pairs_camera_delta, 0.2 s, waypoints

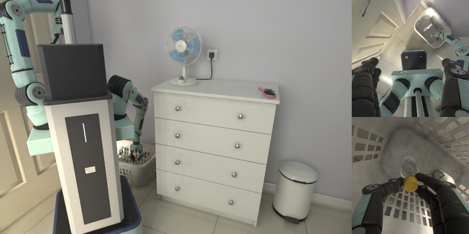R -364 390 2082, -7 89 46, -100 -3 -9, 17, tips 0 -24 176, 15 21 178, -15 11 178. L -732 -429 1494, 0 94 35, 92 -14 37, 152, tips 0 92 177, 15 -91 178, -15 -91 178. Camera 1298, 0 -94 -35

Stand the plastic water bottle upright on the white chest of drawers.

R: position x=+0 y=-4 z=-1 grip=-16 thumb thumb_x=+0 thumb_y=+4 thumb_z=-1 index index_x=+0 index_y=-3 index_z=-1 middle middle_x=+0 middle_y=-2 middle_z=-1
